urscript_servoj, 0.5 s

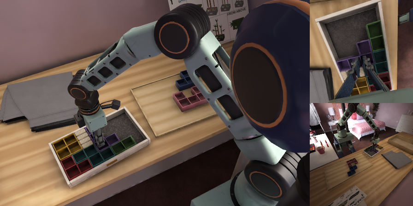R joints -20 44 20 95 -20 44 -47, 471 304 40, 1 0 -100, -99 -11 -1, 12. Torso joints 295. Camera -118 366 876, 59 -29 -76, -45 -89 -2
servoj([-0.3557, 0.7708, 0.3468, 1.6510, -0.3522, 0.7687, -0.8133])
rq_move(234)
set_torso([0.295])

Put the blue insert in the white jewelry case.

servoj([-0.3462, 0.7331, 0.3590, 1.6540, -0.3403, 0.8015, -0.8216])
rq_move(211)
